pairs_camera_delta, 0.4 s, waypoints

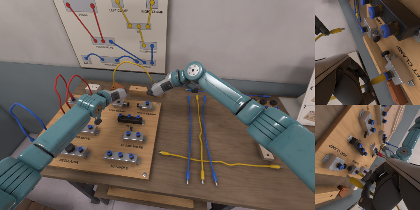R -26 -85 673, -46 -24 86, -77 59 -25, 0, tips 18 37 107, 20 52 109, 7 45 63. L -202 -62 737, -33 -26 91, -93 28 -26, 0, tips 18 -39 105, 19 -51 107, 6 -45 63. Base. Head -7 46. Camera 584, 0 -70 -72

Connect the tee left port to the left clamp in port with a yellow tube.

R: position x=-1 y=-1 z=+2 rotation rx=-0.1 ry=+0.0 rz=+0.2 grip=+1 thumb thumb_x=+1 thumb_y=+12 thumb_z=-7 index index_x=+2 index_y=-12 index_z=-8 middle middle_x=+0 middle_y=+0 middle_z=-1 | L: position x=+0 y=-1 z=-2 grip=+1 thumb thumb_x=+3 thumb_y=-21 thumb_z=-15 index index_x=+5 index_y=+21 index_z=-16 middle middle_x=+0 middle_y=+0 middle_z=+0 | base forward=+0 left=+0 turn_left=+0.0
